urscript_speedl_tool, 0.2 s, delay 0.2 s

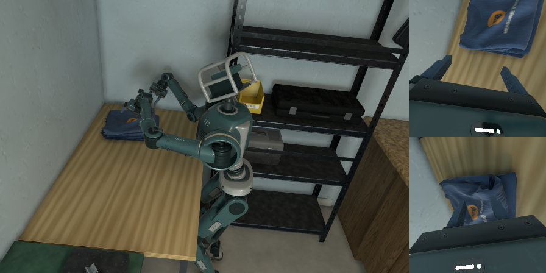R -259 1070 1982, -50 87 -2, 87 50 4, 52. L -319 982 1636, -43 78 46, 89 44 8, 110. Base. Camera 2025, 5 55 83, 100 -9 0

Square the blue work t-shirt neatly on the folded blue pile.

speedl(in_tool([0.033, 0.050, 0.025, 0.05, 0.06, 0.12]), a=5) # right
rq_move(141) # right
speedl(in_tool([0.000, 0.000, 0.000, 0.00, 0.00, 0.00]), a=5) # left
rq_move(0) # left
set_base([0.000, 0.000, 0.00])
